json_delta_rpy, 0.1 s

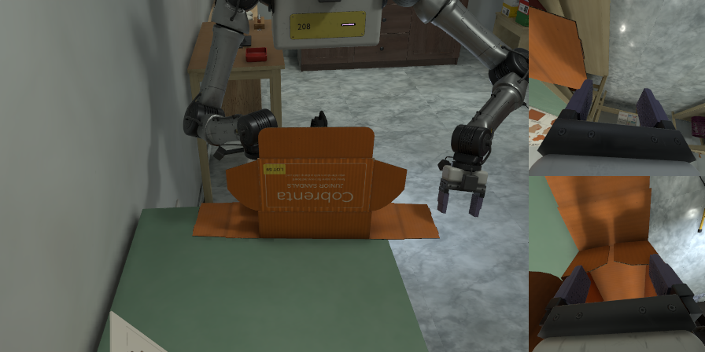R 433 -205 92, -1 1 -100, -100 6 1, 93. L 478 286 34, 37 -16 -92, 8 99 -14, 70. Base. Camera 1487 -194 783, -85 0 -53, 2 100 -4

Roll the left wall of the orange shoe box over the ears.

{"right": {"grip": 1.00}, "left": {"position": {"x": 0.3, "y": -2.1, "z": -14.0}}}
